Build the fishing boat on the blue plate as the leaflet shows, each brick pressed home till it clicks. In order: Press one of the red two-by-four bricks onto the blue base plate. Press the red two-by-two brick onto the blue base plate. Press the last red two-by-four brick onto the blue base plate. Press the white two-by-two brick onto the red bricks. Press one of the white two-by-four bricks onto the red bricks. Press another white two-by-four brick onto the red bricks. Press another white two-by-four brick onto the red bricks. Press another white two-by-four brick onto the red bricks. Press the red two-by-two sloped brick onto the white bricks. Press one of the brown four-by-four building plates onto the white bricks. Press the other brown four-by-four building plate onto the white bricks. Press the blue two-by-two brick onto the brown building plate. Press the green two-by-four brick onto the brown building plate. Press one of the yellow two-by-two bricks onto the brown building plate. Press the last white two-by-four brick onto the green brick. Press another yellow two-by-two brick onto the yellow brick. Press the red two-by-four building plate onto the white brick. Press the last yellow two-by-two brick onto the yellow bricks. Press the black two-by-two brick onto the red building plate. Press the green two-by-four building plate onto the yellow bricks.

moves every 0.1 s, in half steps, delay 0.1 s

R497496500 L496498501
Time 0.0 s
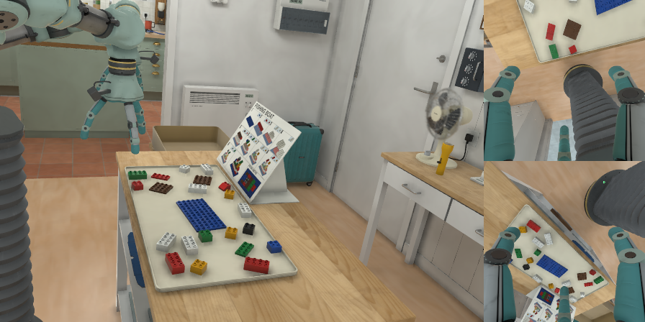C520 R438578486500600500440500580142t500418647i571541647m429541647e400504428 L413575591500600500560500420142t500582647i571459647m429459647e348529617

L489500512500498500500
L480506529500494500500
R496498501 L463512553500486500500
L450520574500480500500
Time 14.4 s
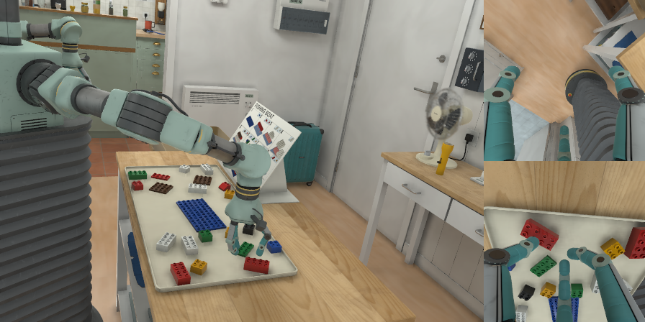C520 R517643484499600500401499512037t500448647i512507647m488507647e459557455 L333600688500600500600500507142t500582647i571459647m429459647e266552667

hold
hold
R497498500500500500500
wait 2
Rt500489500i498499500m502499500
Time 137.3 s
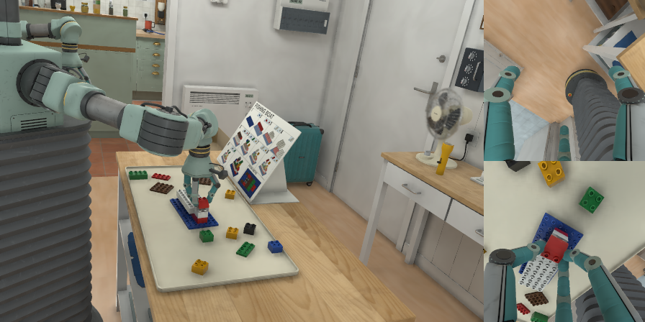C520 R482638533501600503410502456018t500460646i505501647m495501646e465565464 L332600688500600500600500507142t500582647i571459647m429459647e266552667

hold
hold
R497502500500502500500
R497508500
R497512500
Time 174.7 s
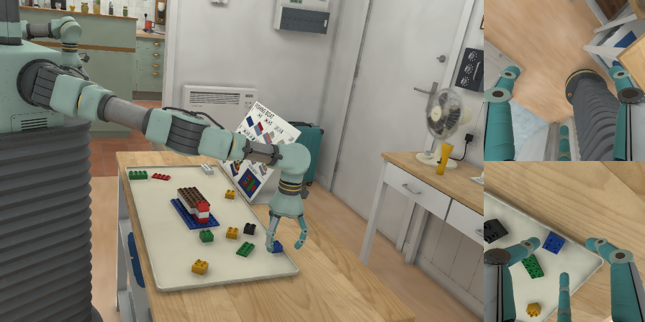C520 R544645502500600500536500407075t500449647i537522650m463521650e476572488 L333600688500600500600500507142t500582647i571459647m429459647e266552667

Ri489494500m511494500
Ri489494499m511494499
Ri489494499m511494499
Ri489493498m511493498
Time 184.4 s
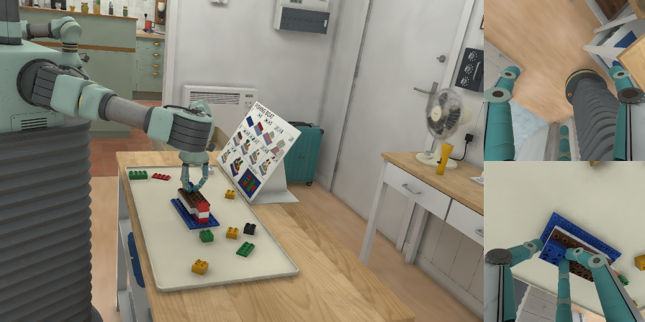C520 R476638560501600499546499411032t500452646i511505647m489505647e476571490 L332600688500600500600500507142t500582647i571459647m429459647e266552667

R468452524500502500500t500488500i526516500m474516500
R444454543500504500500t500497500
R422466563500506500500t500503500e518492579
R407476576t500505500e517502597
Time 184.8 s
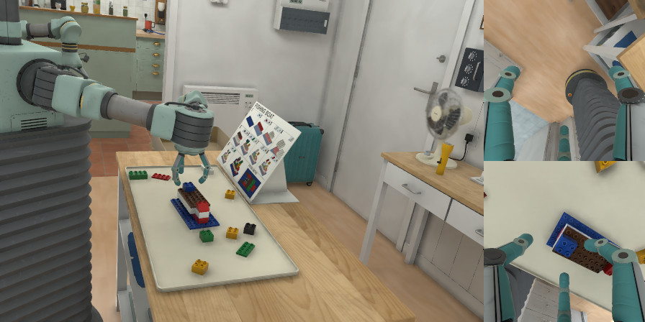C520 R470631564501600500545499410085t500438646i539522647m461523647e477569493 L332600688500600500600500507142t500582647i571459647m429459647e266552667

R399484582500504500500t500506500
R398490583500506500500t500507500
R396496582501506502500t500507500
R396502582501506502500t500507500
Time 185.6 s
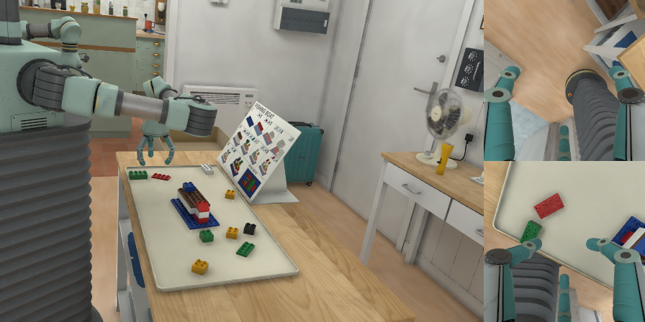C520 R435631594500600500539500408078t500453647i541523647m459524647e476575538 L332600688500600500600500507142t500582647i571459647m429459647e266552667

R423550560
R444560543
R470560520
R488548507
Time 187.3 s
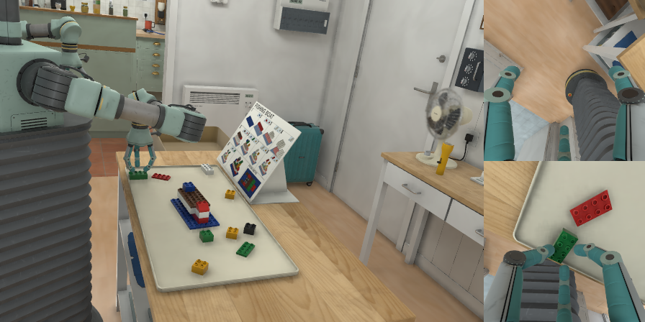C520 R424644604500600500537500407035t500474647i522512647m478512647e470585550 L332600688500600500600500507142t500582647i571459647m429459647e266552667

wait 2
R500504497
R500510497
R500518497500502500500
R500520497
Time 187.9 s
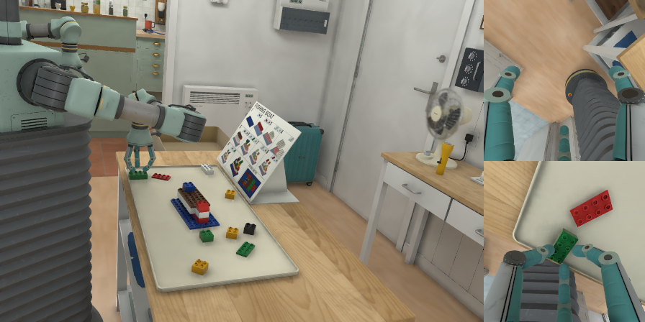C520 R424646604500600500537500407032t500474647i520511647m480511647e469586550 L332600688500600500600500507142t500582647i571459647m429459647e266552667

R500516497
hold
hold
Rt500505500i496498500m504498500
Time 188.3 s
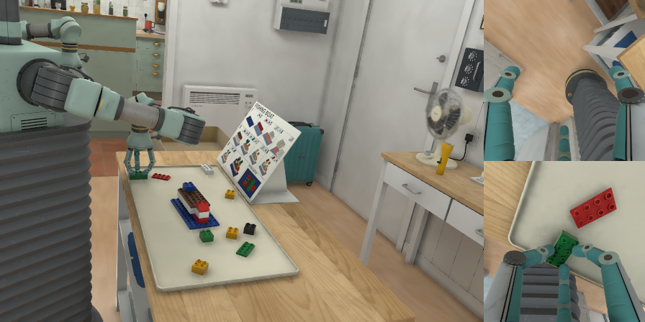C520 R424648604500600500536500407032t500474647i520511647m480511647e469587550 L332600688500600500600500507142t500582647i571459647m429459647e266552667

Rm505498500
Rt500506500i496498500m505498500
Rt500506500i496498500m505497500
Rt500506500i496498500m504497500
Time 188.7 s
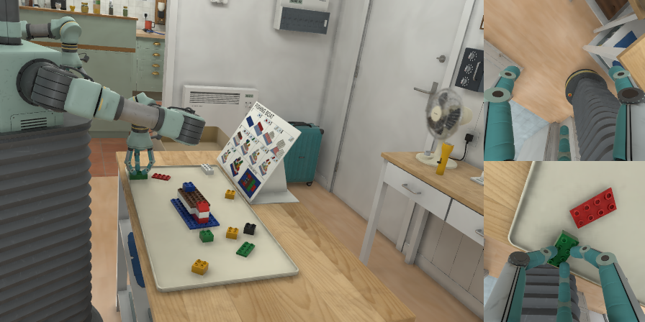C520 R424648604500600500536500407023t500479647i516509646m484509647e469587550 L332600688500600500600500507142t500582647i571459647m429459647e266552667

Rt500501500i496498500m504497500
Rt500502499i499500500m501499500
Rt500508496i493496496m508495496
Rt500508497
hold
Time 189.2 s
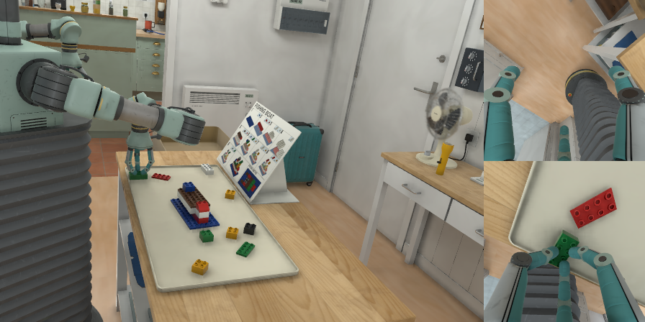C520 R424648604500600500536500407017t500482647i514508647m486508647e469587550 L332600688500600500600500507142t500582647i571459647m429459647e266552667

hold
Rt500506498i493496497m507495496
Rt500507497i492495496m508495495
Rt500508497i491494496m510494495
Rt500509496i490494495m511493494
Ri489493494m512493494
Rt500510495i488493493m513492493
Rt500511495i487492493m514492492
Rt500512494i486491492m515491491
R500490497t500513493i485491491m516490490
R500472497t500514493i484490490m517490489
R505444493i483490489m518489488
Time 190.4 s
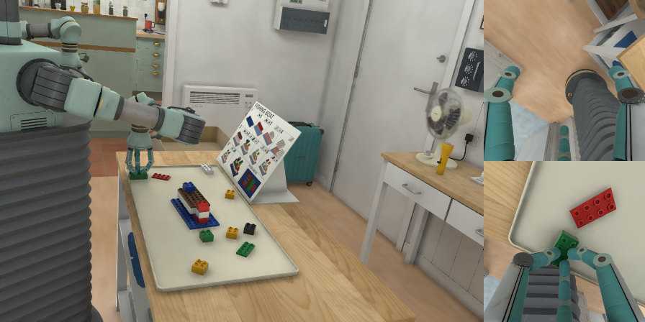C520 R424647604500600500536500407014t500484646i512508646m488508646e469587550 L332600688500600500600500507142t500582647i571459647m429459647e266552667

R514420486t500515492i482489488m519489488e516454492
R533410468500498500500t500516492i481489488m520488487e528446467
R557416446t500517491i480488487m520488486e536444437
R577430427500496500500e541448408
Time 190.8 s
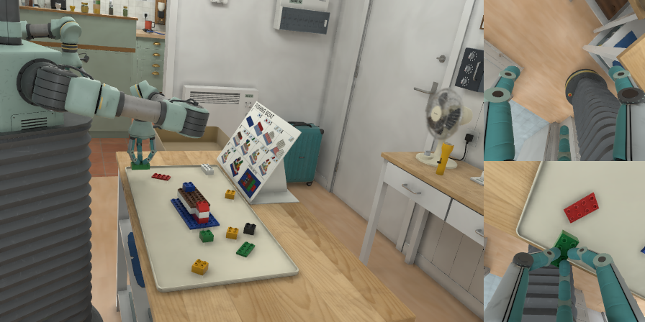C520 R427635601500600500537500407014t500484646i512508646m488508646e472580549 L332600688500600500600500507142t500582647i571459647m429459647e266552667

R591446416500496500500
R597460410500496500500
R599472409500496500500
R599480406500496500500
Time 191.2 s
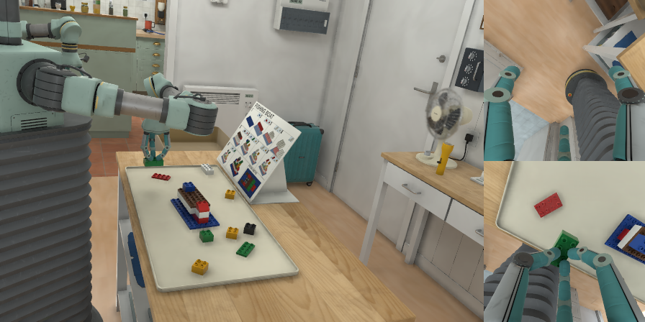C520 R444626586500600501539501408014t500484646i512508646m488508646e479571525 L332600688500600500600500507142t500582647i571459647m429459647e266552667

R599484406499494498500
R601488405
R600492408499496498500
R597496410500496500500
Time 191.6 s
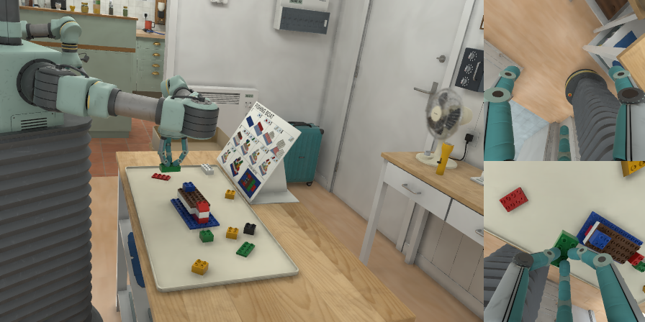C520 R458624572500600500541500409014t500484646i512508646m488508646e480567508 L332600688500600500600500507142t500582647i571459647m429459647e266552667

R588498418500496500500
R576502428500496500500
R561504442
R544508459
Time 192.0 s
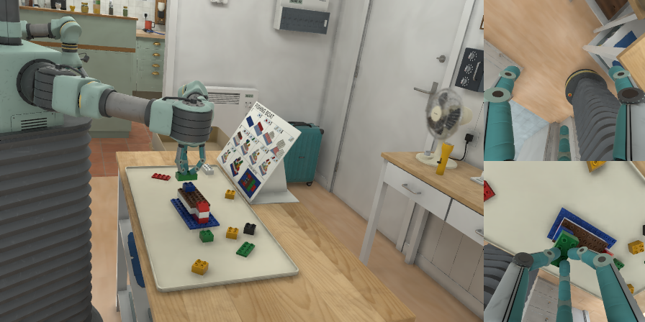C520 R473624559500600500543500410014t500484646i512508646m488508646e477565490 L332600688500600500600500507142t500582647i571459647m429459647e266552667

R527510473
R514512486
R505514493
R500510497
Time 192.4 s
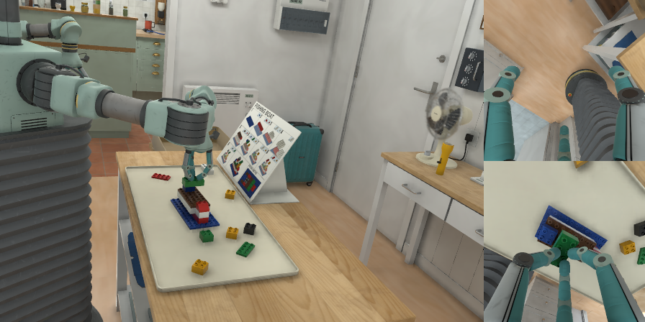C520 R478626555500600500544500410014t500484646i512508646m488508646e475565484 L332600688500600500600500507142t500582647i571459647m429459647e266552667

hold
R499500498
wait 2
R499504498499500498500
R497512500
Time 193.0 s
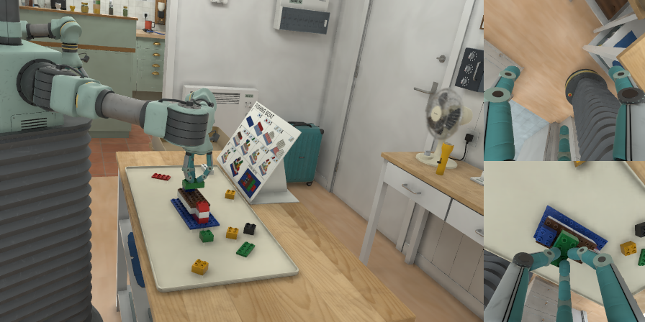C520 R478628554500600500544500410014t500484646i512508646m488508646e475565484 L332600688500600500600500507142t500582647i571459647m429459647e266552667

R497518500
R497520503
R497518503
R498516504
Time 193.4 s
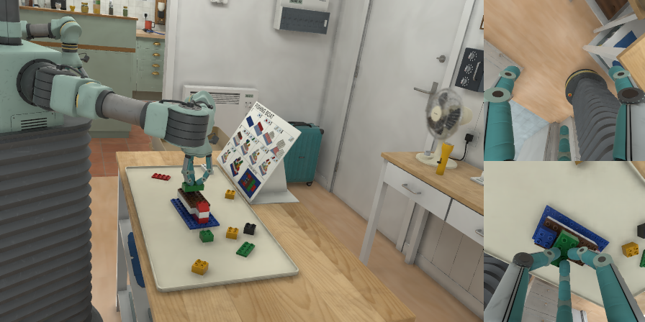C520 R478630555501600499544499410014t500484646i512508646m488508646e475566485 L332600688500600500600500507142t500582647i571459647m429459647e266552667

R497512503
R497510500
R497508500
R499508498
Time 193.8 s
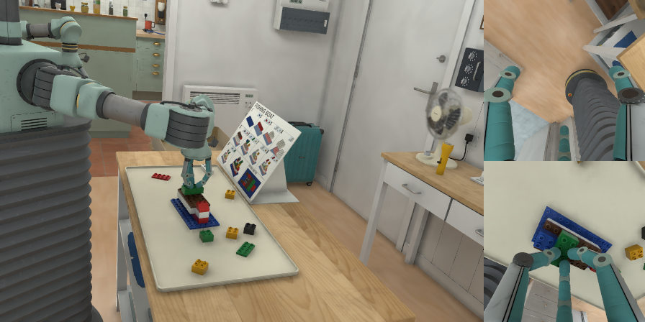C520 R477633555501600499544499410014t500484646i512508646m488508646e475567485 L332600688500600500600500507142t500582647i571459647m429459647e266552667

hold
hold
hold
hold
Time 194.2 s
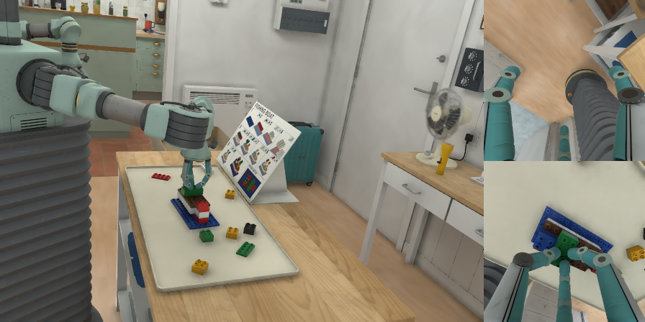C520 R477634555501600500544499410014t500484646i512508646m488508646e475568486 L332600688500600500600500507142t500582647i571459647m429459647e266552667

hold
R499508498499500498500t500515493i483489489m518489489
R499514496t500513493i484490490m516490490
R498520494t500512494i486491491m515491491
R498526494t500511495i487492492m514491492
R498532491497500500500m513491492
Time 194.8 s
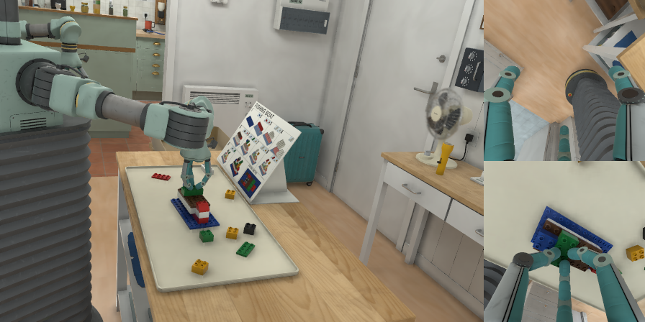C520 R477634555502600500544499410014t500484646i512508646m488508646e475568486 L332600688500600500600500507142t500582647i571459647m429459647e266552667

R498534491t500510495i488492493m513492492
Rm512492493
R498532491t500510496
Ri488493494m512492494
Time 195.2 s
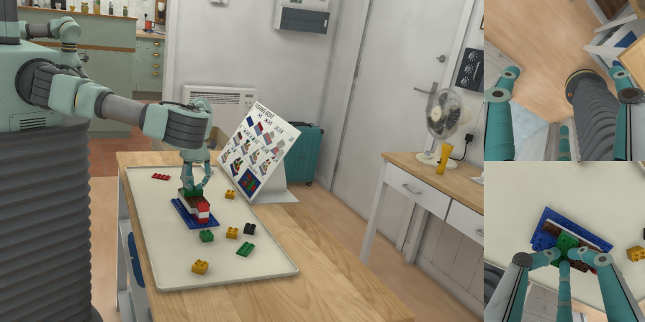C520 R477635555503600500543498410014t500484646i513508645m488508645e475568486 L332600688500600500600500507142t500582647i571459647m429459647e266552667

Ri489493494
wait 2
R501514494
R500498497500500503500
R500494497
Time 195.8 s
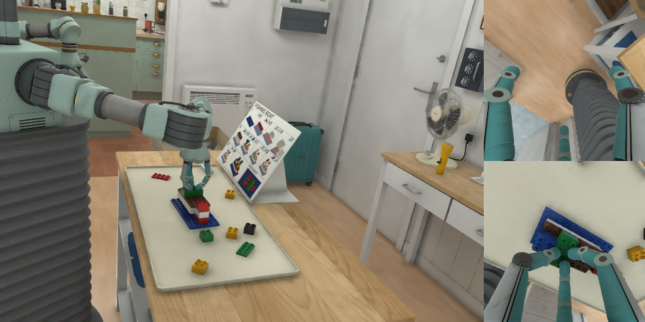C520 R477635555502600499543498410014t500484646i513508645m488508645e475568486 L332600688500600500600500507142t500582647i571459647m429459647e266552667

hold
hold
hold
hold
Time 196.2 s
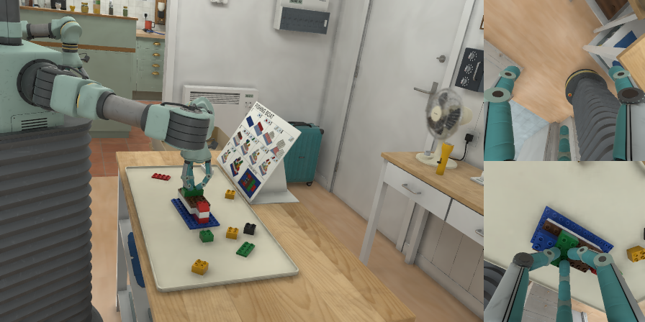C520 R478635555501600500543499410014t500484647i513507645m488507646e475568485 L333600688500600500600500507142t500582647i571459647m429459647e266552667

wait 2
Rt500508496i491495495m509494495
Rt500500498i499499498m501499498
Rt500491500i508505501m491505500
Rt500488500i511507501m488507500
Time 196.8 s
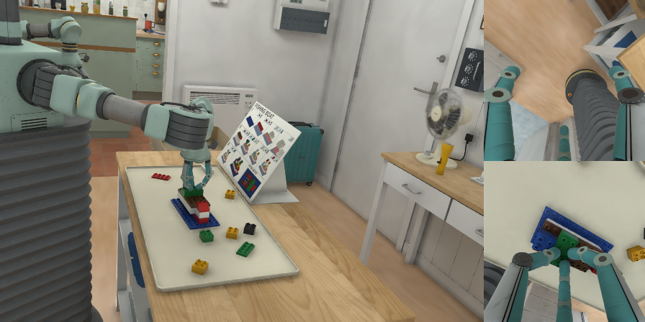C520 R477635555501600499543499410015t500483646i513507645m488507645e475568485 L332600688500600500600500507142t500582647i571459647m429459647e266552667

Ri511507502m488507502
Ri506503501m493503501
Rt500496501
Rt500496501i501500500m499500500
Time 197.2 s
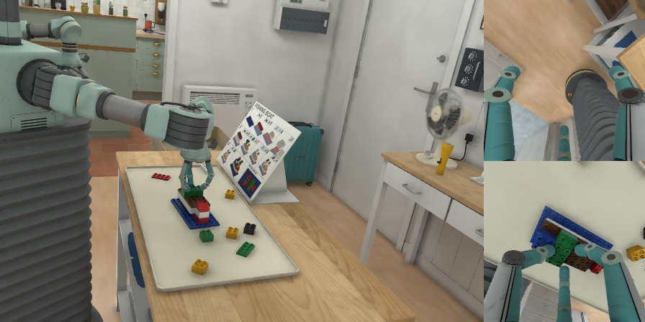C520 R478635555501600500543499410038t500474646i524514647m475514647e475568485 L332600688500600500600500507142t500582647i571459647m429459647e266552667

R498498501
R498496501t500495502
R498492501
R499490498t500495502
R503484503500502500500
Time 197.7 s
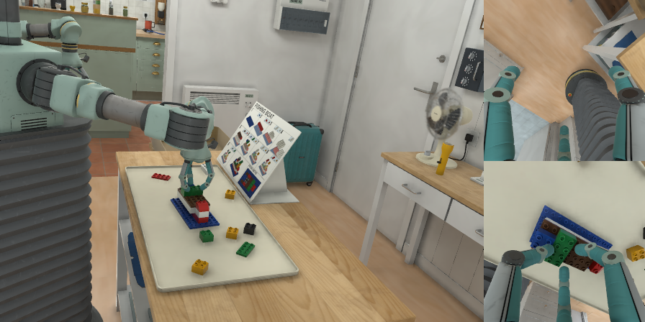C520 R478634555501600499543499410040t500472647i524514647m475514647e475568485 L332600688500600500600500507142t500582647i571459647m429459647e266552667

R513478510500508500500
R526476523500516500500t500501499
R543482534500526500500t500503499
R556490547500532500500
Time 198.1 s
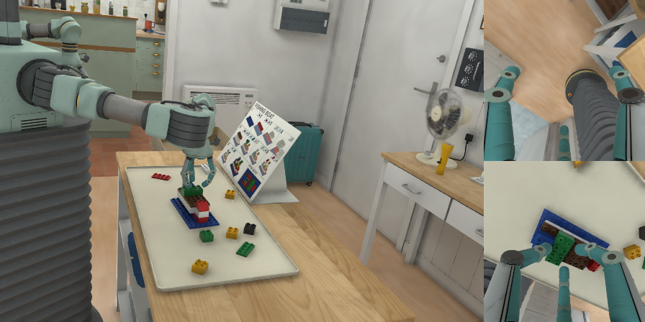C520 R479632557501600499540499408042t500469648i524514647m475514647e476567487 L332600688500600500600500507142t500582647i571459647m429459647e266552667

R568496555500538500500
R574500559500542500500
R576504562502544499500
R576512562502546499500
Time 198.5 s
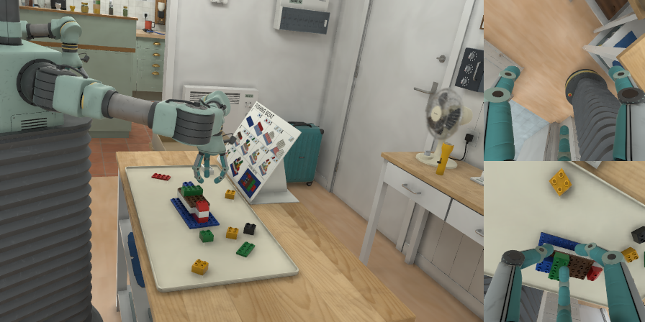C520 R492631567500600499518499402040t500472647i524514647m475514647e479568499 L332600688500600500600500507142t500582647i571459647m429459647e266552667

R576520562502544499500
R568536555503540500500
R554552544502532499500
R534560526502522499500
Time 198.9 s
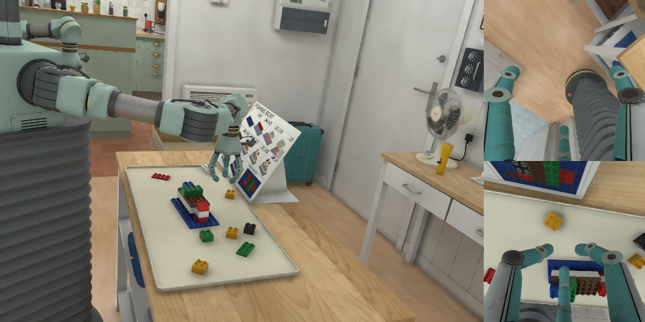C520 R503634576500600500495500400040t500472647i524514647m475514647e480570509 L332600688500600500600500507142t500582647i571459647m429459647e266552667

R519554513
R505538503
hold
hold
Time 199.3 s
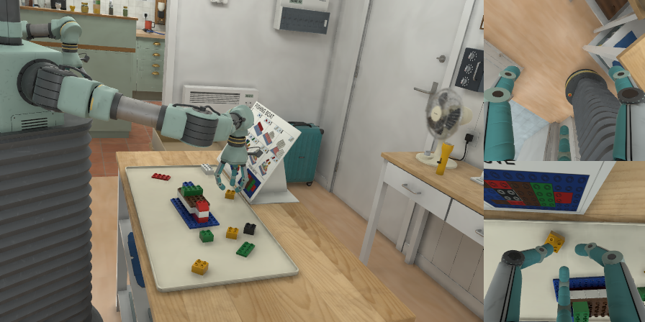C520 R508643580500600500486500401040t500472647i524514647m475514647e479575515 L332600688500600500600500507142t500582647i571459647m429459647e266552667

R499498498
hold
hold
Rt500483500i494496501m507497501
hold
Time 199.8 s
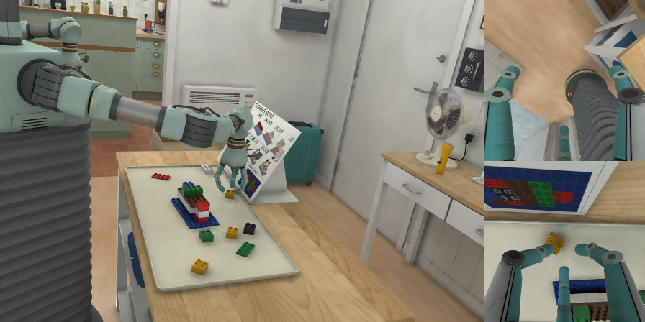C520 R508644580500600500486500401040t500472647i524514647m475514647e479576515 L332600688500600500600500507142t500582647i571459647m429459647e266552667

Rt500483500i493496501m507496501
Rt500488499i491495499m508495499
Rt500492500m507496499
Rm505497499
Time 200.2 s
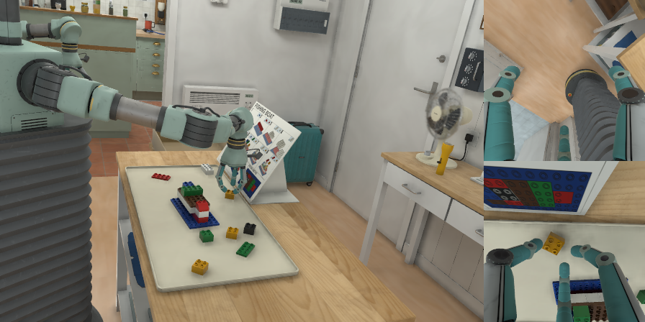C520 R508644580500600500486500401042t500452647i517509648m483510648e479576515 L332600688500600500600500507142t500582647i571459647m429459647e266552667

hold
hold
hold
R497514500
R496530501
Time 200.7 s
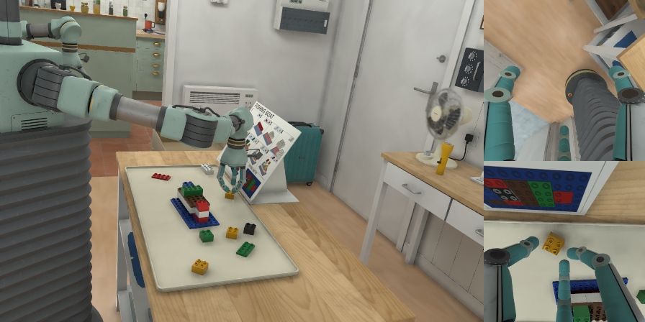C520 R508644580500600500486500401037t500447647i512507647m488507647e479576515 L332600688500600500600500507142t500582647i571459647m429459647e266552667

R494538499
R497532500
R499518498
hold
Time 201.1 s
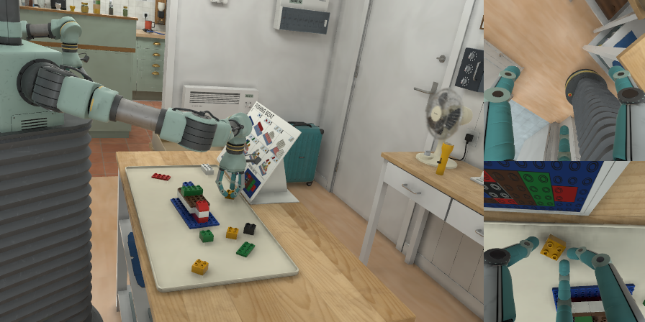C520 R507650580500600500486500401037t500447647i512507647m488507647e479579516 L332600688500600500600500507142t500582647i571459647m429459647e266552667

hold
hold
Rt500504500i496498500m504498500
Rt500505500
Ri495498500m505497500
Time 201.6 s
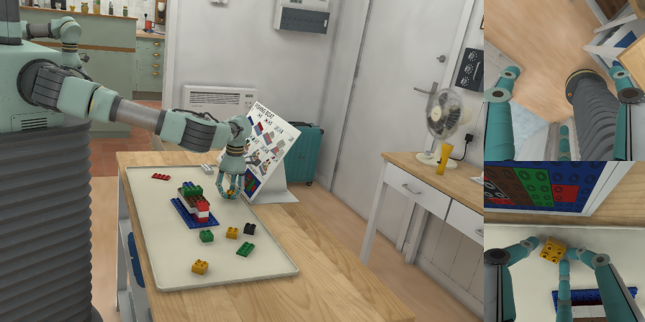C520 R507651580500600500486500401034t500449647i510506647m490506647e478580516 L332600688500600500600500507142t500582647i571459647m429459647e266552667

Rt500505500i495497500m505497500
Rt500505500i495497500m505497500
Rt500505500
Rt500505500
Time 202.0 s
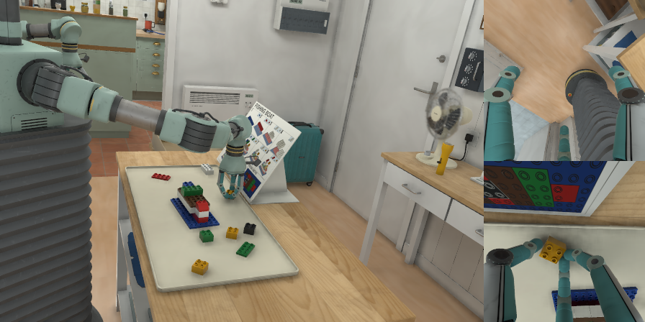C520 R507651580500600500486500401025t500454647i507503648m493504648e478580516 L332600688500600500600500507142t500582647i571459647m429459647e266552667

Rt500505500
Rt500505499i491496495m509496495
Rt500514496i480489486m520489486
Rt500524492i471484475m529484475
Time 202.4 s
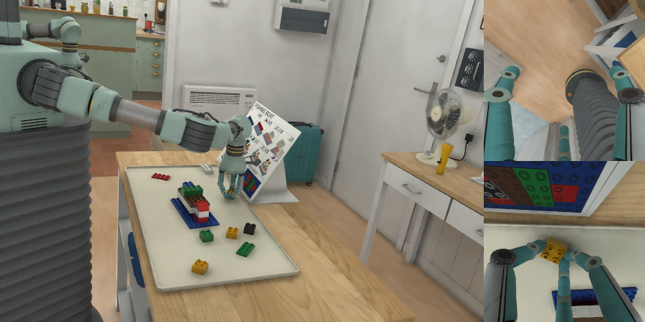C520 R507651580500600500486500401020t500459647i506502647m494502647e478579516 L332600688500600500600500507142t500582647i571459647m429459647e266552667

Rt500526491i469483472m531483472
Ri468483473m532483473
Ri469483473m531483473
hold
hold
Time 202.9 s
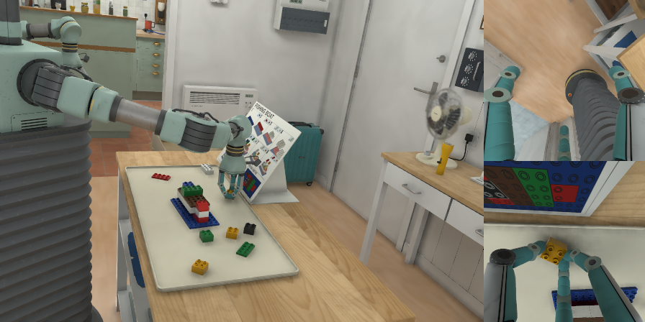C520 R507651580500600500486500401017t500460646i505502647m495502647e478579516 L332600688500600500600500507142t500582647i571459647m429459647e266552667

R497476497
R496454495500502500500
R491424486500508500500
R481412474500516500500
